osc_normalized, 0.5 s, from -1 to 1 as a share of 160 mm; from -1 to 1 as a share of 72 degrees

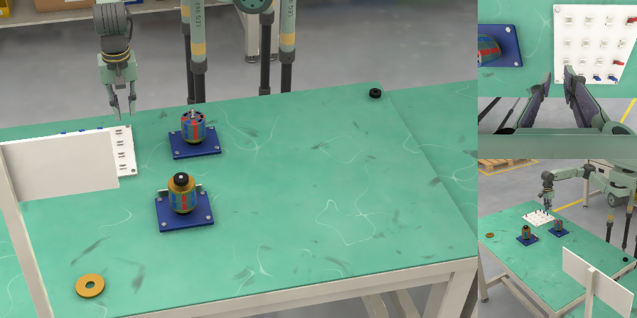R 519 -387 109, 0 1 -100, -1 -100 -1, 23. Base. Camera 1831 -388 1088, -73 16 -67, 21 98 0

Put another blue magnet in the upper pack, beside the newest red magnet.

[-0.174, -0.365, -0.292, 0.000, 0.000, 0.000, 0.61, 0.000, 0.000, 0.000]
